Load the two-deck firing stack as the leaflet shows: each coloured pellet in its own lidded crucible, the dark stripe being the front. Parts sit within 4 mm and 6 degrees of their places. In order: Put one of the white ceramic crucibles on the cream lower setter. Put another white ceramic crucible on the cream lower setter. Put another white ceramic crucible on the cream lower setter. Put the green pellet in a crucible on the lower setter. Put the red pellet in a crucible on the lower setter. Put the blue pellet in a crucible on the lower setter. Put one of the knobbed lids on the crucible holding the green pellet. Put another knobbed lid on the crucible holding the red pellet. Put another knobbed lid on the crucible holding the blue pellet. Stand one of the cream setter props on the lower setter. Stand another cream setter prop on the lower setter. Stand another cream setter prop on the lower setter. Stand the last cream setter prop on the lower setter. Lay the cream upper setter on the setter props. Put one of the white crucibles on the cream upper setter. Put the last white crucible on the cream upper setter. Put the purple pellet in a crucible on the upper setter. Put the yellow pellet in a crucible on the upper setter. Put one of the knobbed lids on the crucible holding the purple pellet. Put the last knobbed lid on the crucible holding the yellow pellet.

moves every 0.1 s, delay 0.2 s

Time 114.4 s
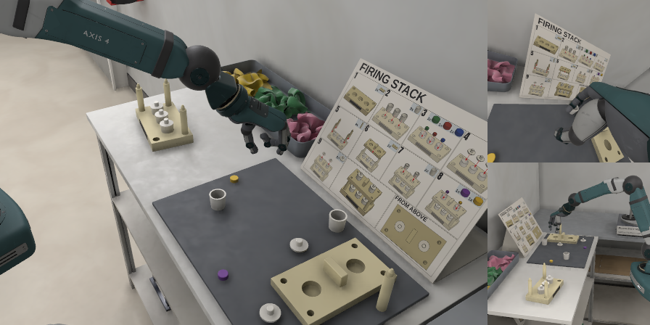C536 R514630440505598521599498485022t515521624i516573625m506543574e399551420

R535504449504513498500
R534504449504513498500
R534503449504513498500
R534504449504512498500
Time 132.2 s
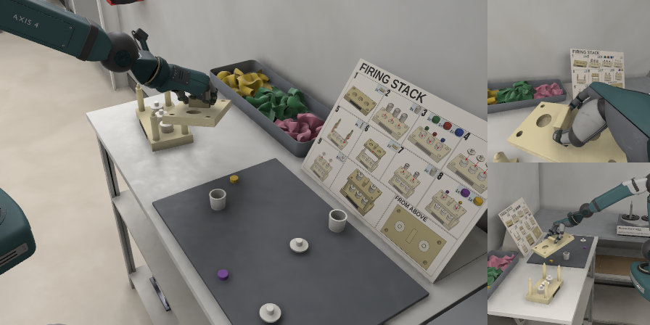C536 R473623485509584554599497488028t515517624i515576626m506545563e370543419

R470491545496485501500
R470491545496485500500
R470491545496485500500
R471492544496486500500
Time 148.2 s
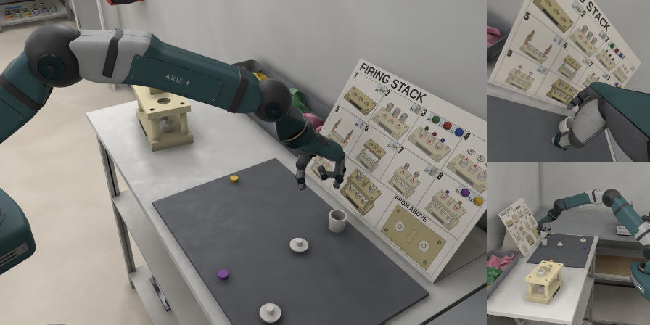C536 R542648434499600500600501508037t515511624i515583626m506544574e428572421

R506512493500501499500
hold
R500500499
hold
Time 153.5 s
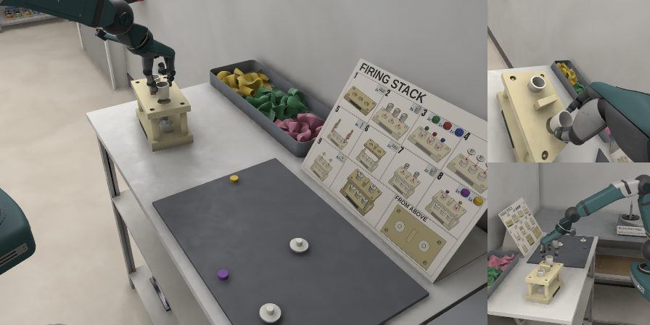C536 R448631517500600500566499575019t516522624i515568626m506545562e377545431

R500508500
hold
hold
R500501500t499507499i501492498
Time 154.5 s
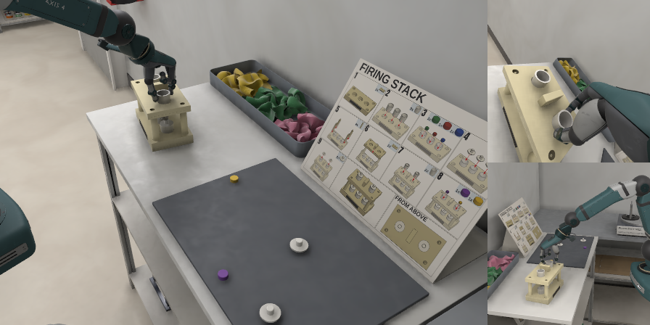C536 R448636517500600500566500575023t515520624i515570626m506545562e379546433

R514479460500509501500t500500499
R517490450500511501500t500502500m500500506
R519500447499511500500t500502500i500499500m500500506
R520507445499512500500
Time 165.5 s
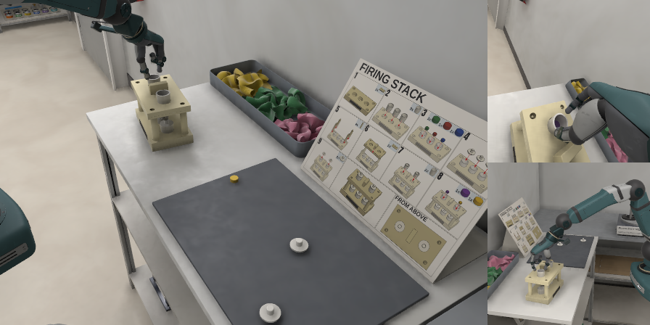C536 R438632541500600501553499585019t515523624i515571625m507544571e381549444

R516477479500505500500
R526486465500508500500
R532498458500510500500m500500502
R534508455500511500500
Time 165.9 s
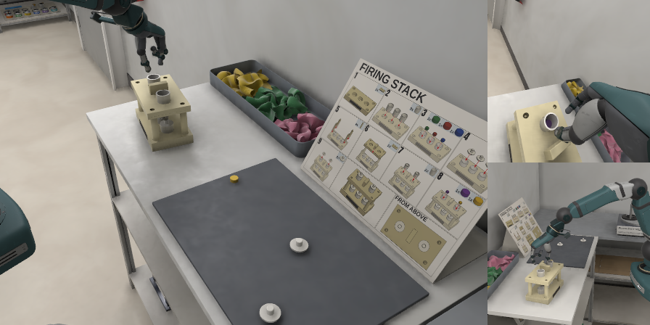C536 R442624535501600501557499582019t515523624i515571625m506543573e380547438

R534516456499511500500
R534520455499511500500
R534521455500511500500
R534522456500511500500
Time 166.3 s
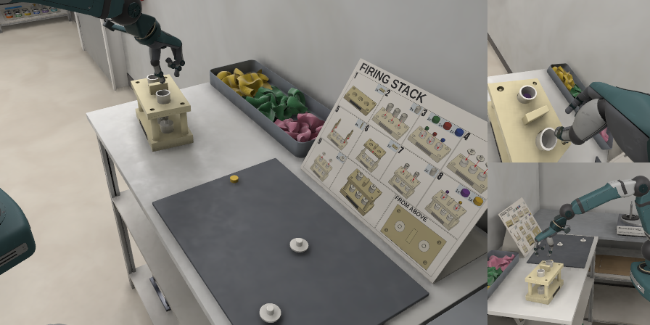C536 R455628518500600501569499572019t515523624i515571625m506543574e381546433

R534523456499511500500
R534524456499511500500
R533523456500511499500
R533523456500511499500
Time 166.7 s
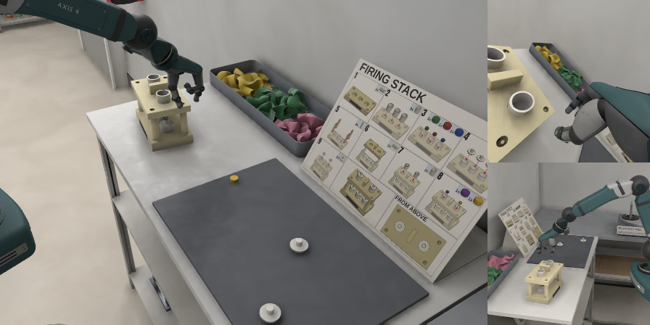C536 R467636503500600501579499562019t515523624i515571625m506543574e384547431

R533523455500511500500
R533524455499511500500
R533524456499510500500
R532525458500510499500
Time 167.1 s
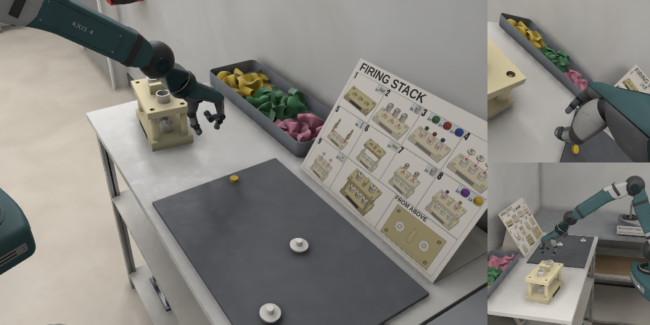C536 R482647483500600501588499547019t515523624i515571625m506543574e392549430

R526525466500508499500
R518524475500506499500
R510517485
R504510493
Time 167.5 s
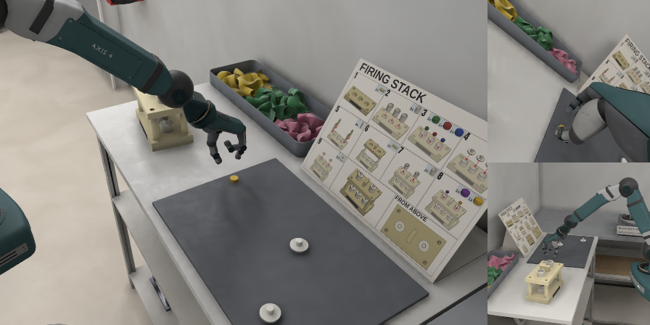C536 R493657469501600501594499535019t515523624i515571625m506543574e401553429

R501505497
R500502499
hold
hold
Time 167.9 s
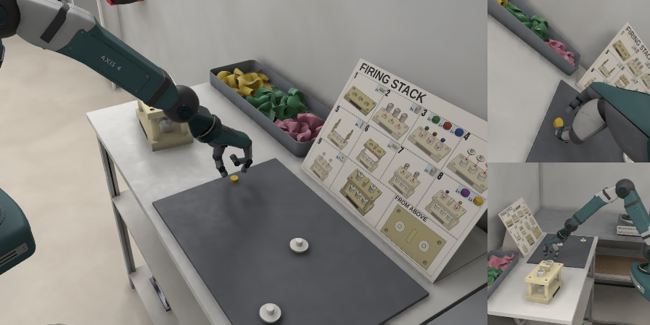C536 R495661466501600501594498533019t515523624i515571625m506543574e403554430

R500505500500500501500
R500510500
R500511500
R499508500
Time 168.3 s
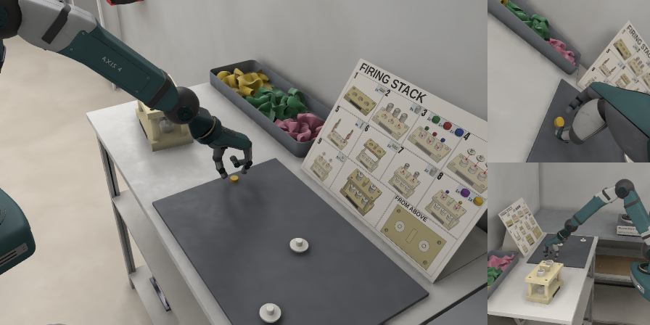C536 R495662466501600500594499533019t515523624i515571625m506543574e404554430

R500505500
R500502500
hold
hold
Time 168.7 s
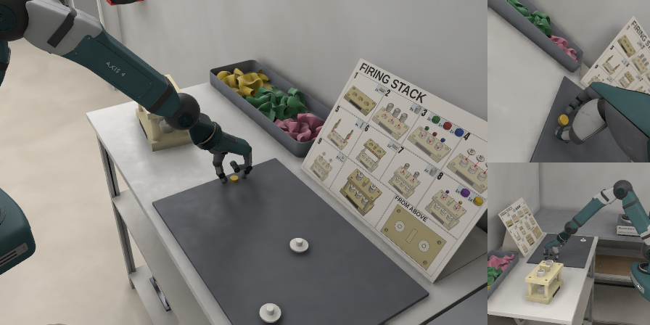C536 R494665466501600500594499533019t515523624i515571625m506543574e406555430

Rt500505500i500495500
R500499500
Ri500495500
R500500500t500504500i500495500
Rt500504500i500495500
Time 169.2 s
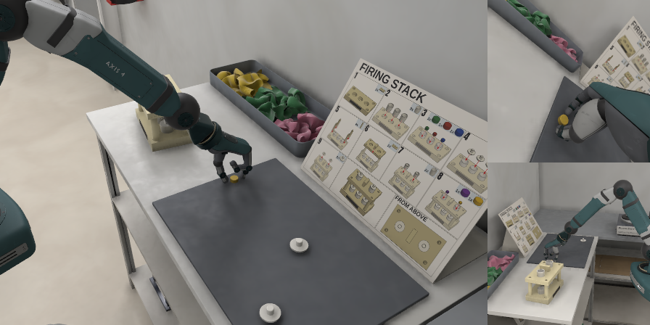C536 R494665466501600500594499533013t515527624i515567625m506543574e405555430

Ri500495500
Rt500504500i501494500
Rt500500499i500498500
Rt500504499i501494498m500500498
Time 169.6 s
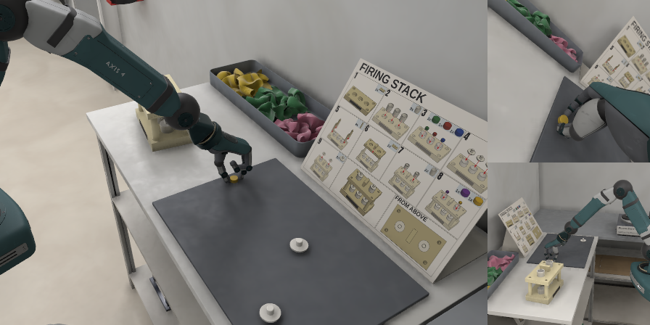C536 R494665466501600500594499533008t515530624i515563626m506543574e405555430

R500499501t501506498i501493497m500500497
R497490504500499500500t501508499i501493498
R492479509500497500500m500500497
R481473519500495500500m500500497
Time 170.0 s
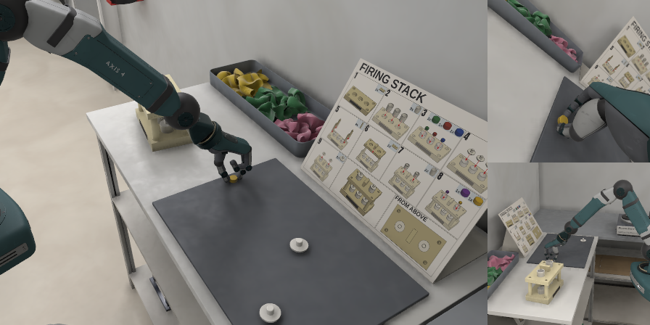C536 R494665466500600500594499533007t515530624i516560625m506543573e405555430

R473471529500492500500m500500497
R469472535500491500500m500500497
R467474536500490501500
R466475537500490501500m500500497
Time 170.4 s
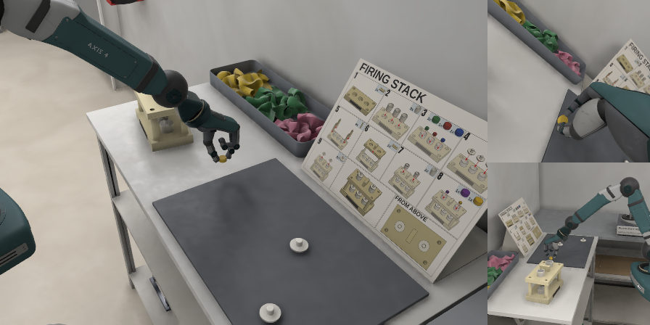C536 R486654475501600500591499541007t515531625i516561626m506544569e397551430

R466475538500490501500
R466475539500490500500
R466474539500489500500m500501498
R466474539500489500500
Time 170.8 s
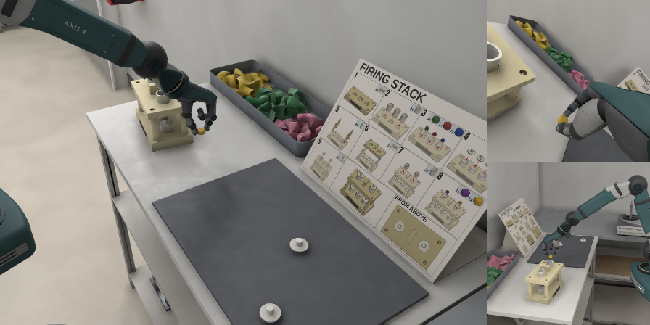C536 R471642491501600500583499556007t515531625i516561626m506544566e385546429

R466475538500490501500
R465476538500490501500
R466478538500490501500
R470485533501491500500
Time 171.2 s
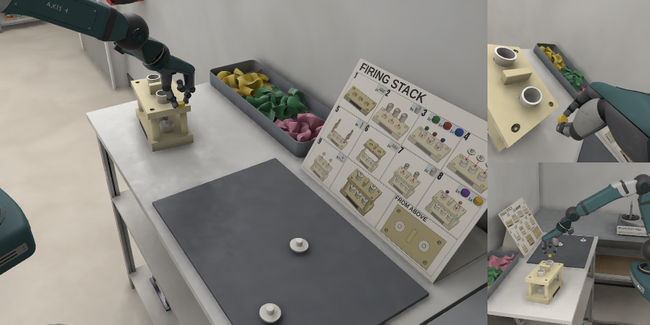C536 R459633504500600500575500566007t515531625i516561626m506545565e380545429

R476495526501493500500
R486502516
R494505508500498501500
R497504503
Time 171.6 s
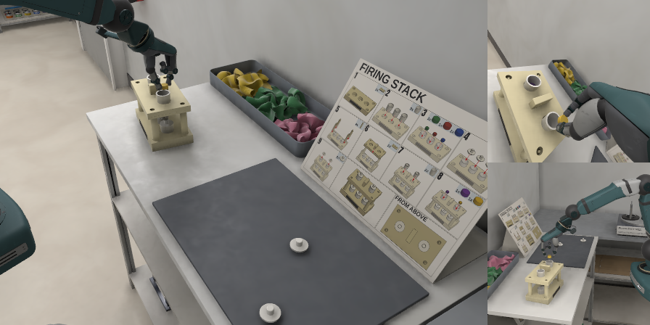C536 R448628516501600501567499575007t515531625i516561626m506545565e377545430

hold
hold
hold
R501505500
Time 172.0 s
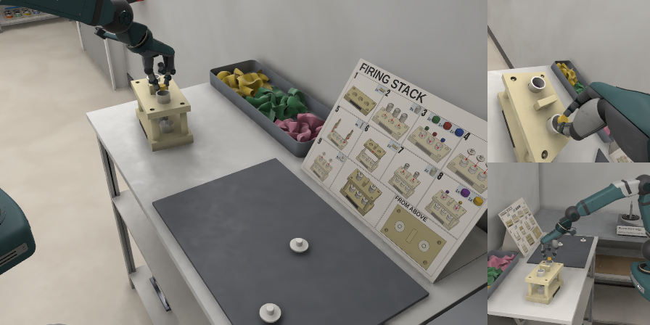C536 R448629517500600500566500575007t515531625i516561626m506545565e377545430

R501509500
R501508500500500500500
hold
hold
hold
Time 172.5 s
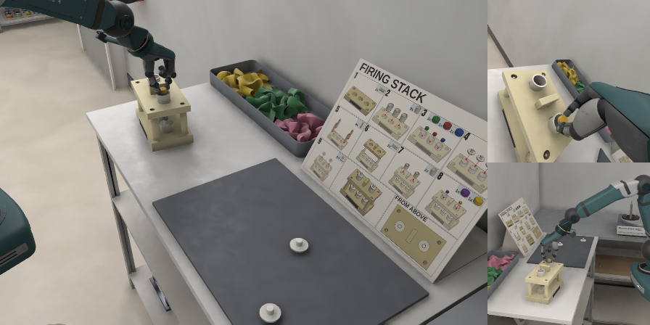C536 R448632517500600500566500575007t515531625i516561626m506545565e378545431

Rt500503499i500497499
Rt500499500i500499500
Rt500498500i500502500
Rt500496500i500504500
Rt500492500i500510500m500500502
Rt500494500m500498504
Ri500505500m500499503
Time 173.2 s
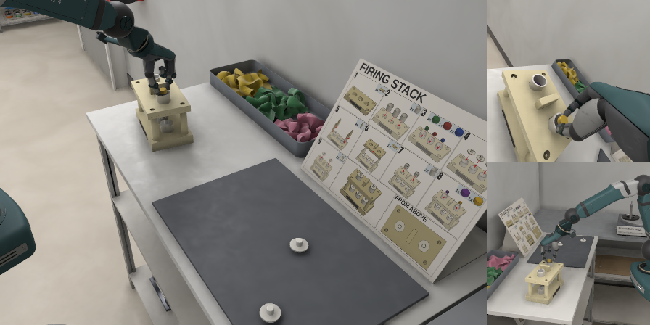C536 R448632517500600500566500575010t515528625i516563626m506545565e378545431

Rt500500499m500499507
Rt500501500
Rm500500502
R503496502m500500502
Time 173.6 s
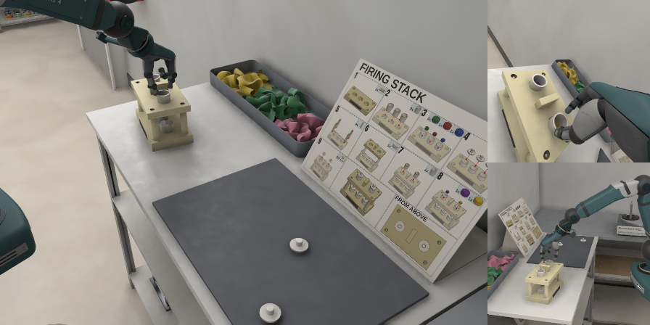C536 R448632517500600500566500575019t515523624i515571626m506543570e378545431

R509490506
R518487514500501500500m500500502
R528488523
R535489528500502500500
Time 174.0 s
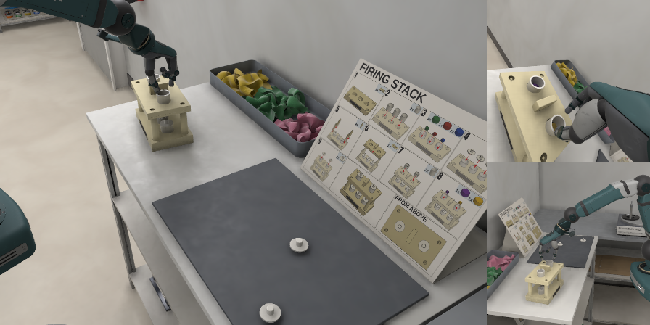C536 R450630518500600500566500575018t515524625i516571626m506543573e378546432

R537490529
R532490525
R525493519500501500500
R517495512
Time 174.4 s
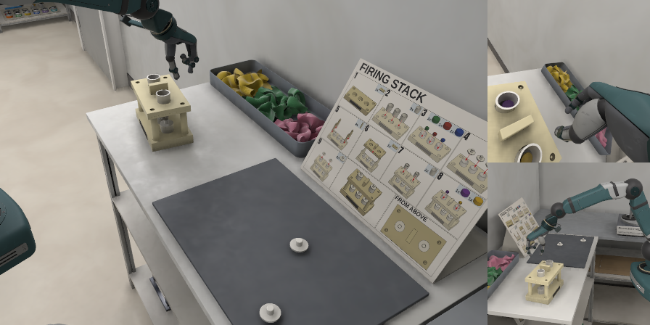C536 R463625529500600500568500574018t515524625i516571626m506543574e388550442

R510497507
R505498503
hold
R500500500
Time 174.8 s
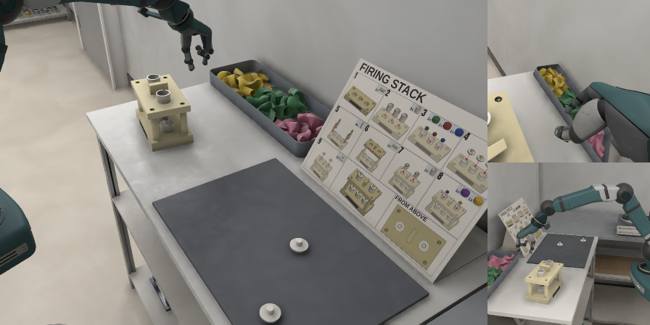C536 R471623535500600499568501573018t515524625i516571626m506543574e394555448

hold
hold
R506503488500502500500t500501500i500499500
R512506474500505500500
R518509461501507500500
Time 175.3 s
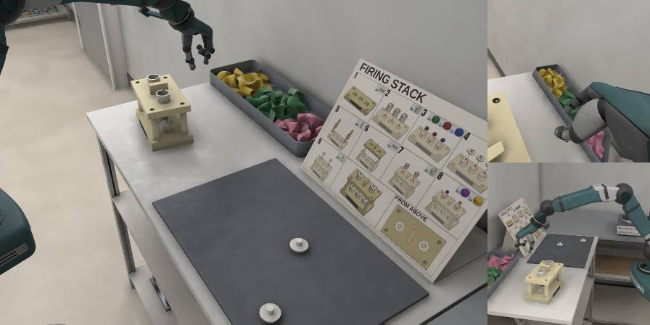C536 R471623535500600500568500573018t515524625i516571626m506543574e394555448

R521511454500509500500
R523512450500510500500
R525512449500510500500
R525512448500510500500
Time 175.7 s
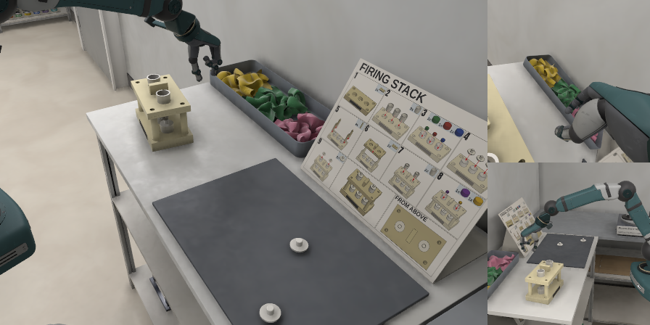C536 R477626521500600500575500566017t515524625i516570626m506543574e394553442

R525513447499510500500
R525512447499510500500
R525513447500511500500
R525512447500511500500
